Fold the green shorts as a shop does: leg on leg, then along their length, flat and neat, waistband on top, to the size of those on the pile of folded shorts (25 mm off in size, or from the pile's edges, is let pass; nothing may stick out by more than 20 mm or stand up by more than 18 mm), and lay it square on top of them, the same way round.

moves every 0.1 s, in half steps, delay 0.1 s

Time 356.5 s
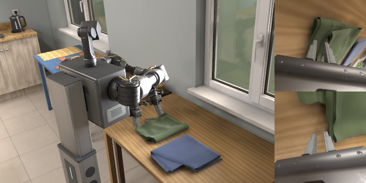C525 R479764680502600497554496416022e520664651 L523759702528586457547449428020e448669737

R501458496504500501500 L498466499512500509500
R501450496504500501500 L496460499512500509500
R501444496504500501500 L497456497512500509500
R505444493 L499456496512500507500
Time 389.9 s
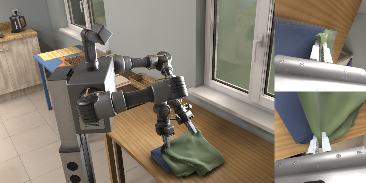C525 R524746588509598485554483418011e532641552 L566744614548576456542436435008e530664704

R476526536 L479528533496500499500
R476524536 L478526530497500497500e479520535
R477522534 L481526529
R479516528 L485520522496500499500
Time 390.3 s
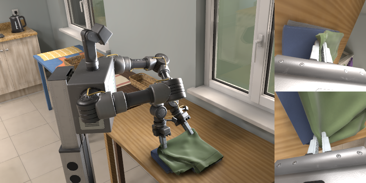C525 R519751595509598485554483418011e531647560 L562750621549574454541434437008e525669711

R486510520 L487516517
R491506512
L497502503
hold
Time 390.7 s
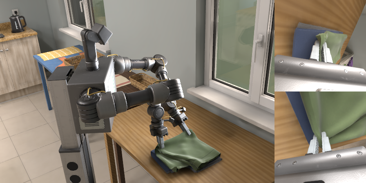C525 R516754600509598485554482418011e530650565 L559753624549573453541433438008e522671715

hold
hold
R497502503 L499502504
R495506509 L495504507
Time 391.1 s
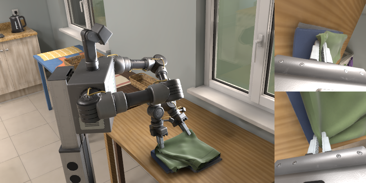C525 R516754600509598485554483418011e530650565 L559753624549573453541433438008e522672715

R493510512 L495508509
R493512514 L494508511
R493512514501500498500 L493508512
R490512516 L493508512
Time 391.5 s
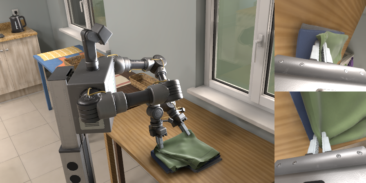C525 R515756602509598485554482418011e529651567 L558754626549573453541433438008e521672716

R491510514498500499500 L494508511
R493508512498500499500 L497508509
R495504509
L499502504
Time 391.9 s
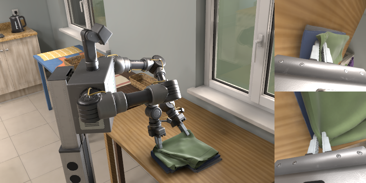C525 R514757604511598483553480418011e527653571 L557756628549573453541433438008e520674718

hold
hold
R497502503504500501514 L499500504502500501516
R496500505505500504500 L498500506
R495498507 L498500506
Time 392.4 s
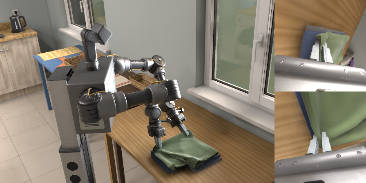C525 R514757604511598484553481418016e527654571 L557756628549574453540433437008e520674718

R499496504505500504500 L496500505500498500500
R499496504506500502500 L496500505
R499496502506500502500
L499500502
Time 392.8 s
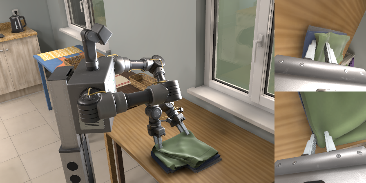C525 R513757605509599487554485417025e528653570 L557756629549574453541433438024e519674719

hold
hold
R497498503503500503500 L496498505
R496498505507500505500 L492498510502500501500
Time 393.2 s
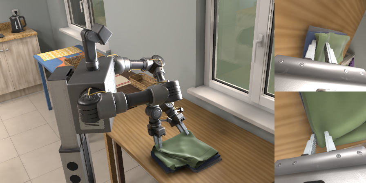C525 R513756606507599489554487417025e529653568 L556756630549574453541433438024e519674720

R493498508510500508500 L487500517
R491498514514500509500 L484500522504500501500
R487496517517500511500 L482500525505500504500
R489496517519500511500e511504459 L483498528507500505500
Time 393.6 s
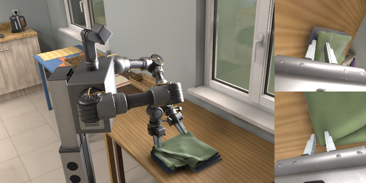C525 R512756608503600496554495416025e530654564 L554756633548575455542435437024e517673722

R487498517519500511500 L481498527507500505500
R487498517519500513500 L481496529509500505500
R487498519519500513500 L481496529509500505500
R489496519517500511500 L484492526509500505500
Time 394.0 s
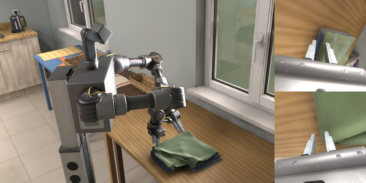C525 R509756611495599509554510417025e532655557 L550756639546579459544440433024e516670725

R487498519517500511500 L485490522509500505500
R487494519519500511500 L486484520511500506500
R487484519519500513500 L487480517510500508500e514462497
R489472517517500511500 L491478514508500507500e514460490
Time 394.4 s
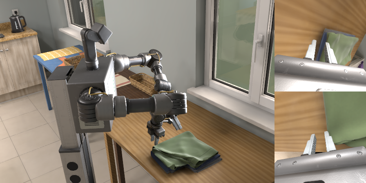C525 R507755615487597520553524419025e533659550 L547753643543583464546445430024e516666726

R491470514514500509500 L491480512507500505500
R492472510511500506500 L495484509506500502500
R496484505505500504500 L496492505
hold
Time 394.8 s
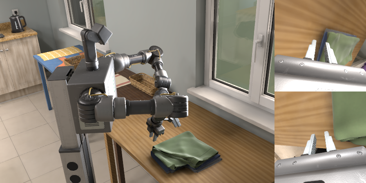C525 R505749617482594529551534421025e533659544 L546750645541585467547449428024e518659725

hold
hold
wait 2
R509490493502500501487
R518478485
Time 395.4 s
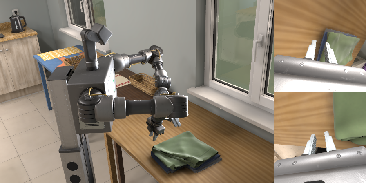C525 R505749617481594529551534421025e533658543 L546750645541585467547450428024e518659725

R536464473504500501500
R545458463503500503500
R560464454505500504500
R565476449
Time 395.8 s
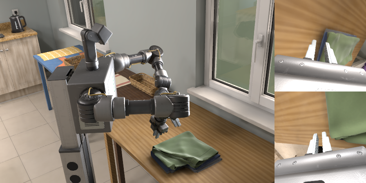C525 R511743613480593530551536422012e534654536 L546750645541585467547450428024e518659725

R574486444505500504500e494480434
R576490443e496480441
R580494440505500504500e490488445
R579494442e493490455
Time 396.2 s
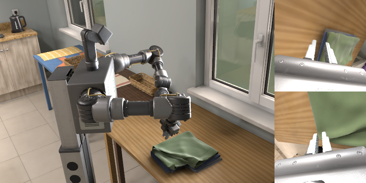C525 R527739601478592533550540423012e532649521 L546750645541585467547450428024e518659725

R580496440506500502500e489492460
R580498440
R575502440504500501500
R575504440503500503500
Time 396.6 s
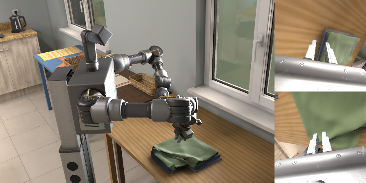C525 R540739591477590536550543425012e531648515 L546750645540585467547450428024e518659725

R573514440503500503500
R573522441
R567530444502500501500
R561530450502500501500
